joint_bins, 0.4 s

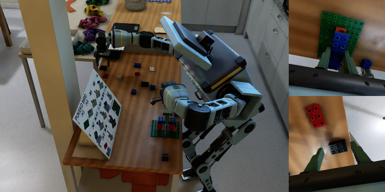R joints 113 63 -76 52 82 -93 -75, 544 -632 43, -1 -1 -100, 89 -46 0, 68. L joints 142 26 -104 128 101 -76 73, 357 76 80, 0 1 -100, -43 -90 0, 30. Torso joints 330. Base. Camera 883 1119 1164, -28 -73 -62, -94 34 1

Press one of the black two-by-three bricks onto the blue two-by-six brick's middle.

120 127 129 125 129 136 121 65 126 126 126 125 125 129 128 0 128 128 128 128
